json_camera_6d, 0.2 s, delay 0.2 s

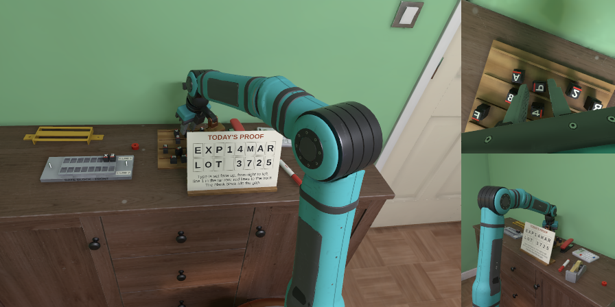R -153 -88 1171, -30 56 77, 72 -39 57, 31. Camera 745, 9 -76 -64
{"arm": {"position": [-0.153, -0.088, 1.171], "rotation": [-0.619, -0.731, 0.288, 0.724, -0.389, 0.569], "gripper": 0.031}}

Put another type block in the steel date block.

{"arm": {"position": [-0.155, -0.081, 1.177], "rotation": [-0.619, -0.731, 0.289, 0.725, -0.389, 0.569], "gripper": 0.031}}
